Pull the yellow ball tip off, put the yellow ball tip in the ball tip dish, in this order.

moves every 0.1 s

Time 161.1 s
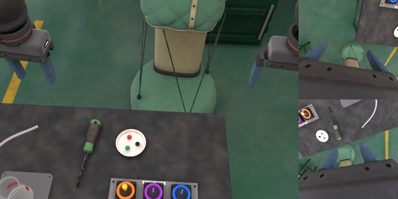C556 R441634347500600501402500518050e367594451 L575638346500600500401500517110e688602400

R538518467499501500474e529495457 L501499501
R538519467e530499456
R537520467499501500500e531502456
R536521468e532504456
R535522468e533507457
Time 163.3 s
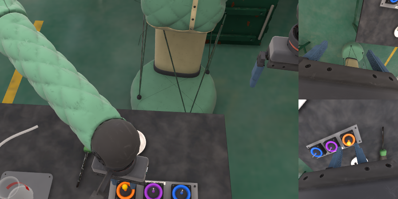C556 R486679305500600500402500522034e406606402 L576638346500600500401500517110e688602401

hold
hold
hold
R499508501
R499517501499500500500
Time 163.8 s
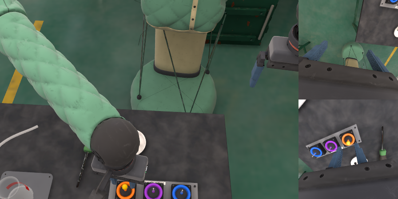C556 R486680305500600500402500522034e406607402 L576638346500600500401500517110e688602401

R498519501
R499514501
R499508501
R499503501
hold
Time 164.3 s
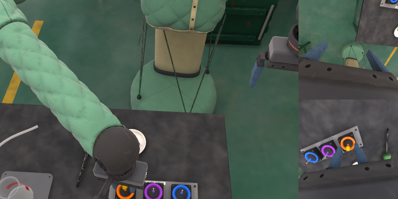C556 R486688305500600500402500522034e405610401 L576638346500600500401500517110e688602401

hold
R499499501500501500466
hold
R500498502500500500500
R500498502
